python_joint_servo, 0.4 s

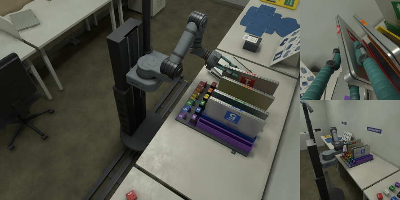R joints 0 -84 41 132 -122 92 -34, 540 273 239, 98 -1 -22, -1 -100 -1, 31. Torso joints 760. Base. Camera 583 -812 1192, -32 52 -79, 85 53 0
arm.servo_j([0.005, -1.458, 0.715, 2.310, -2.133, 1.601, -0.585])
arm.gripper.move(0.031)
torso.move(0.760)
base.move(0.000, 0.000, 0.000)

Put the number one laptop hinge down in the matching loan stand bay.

arm.servo_j([0.027, -1.411, 0.706, 2.278, -2.108, 1.437, -0.565])
arm.gripper.move(0.000)
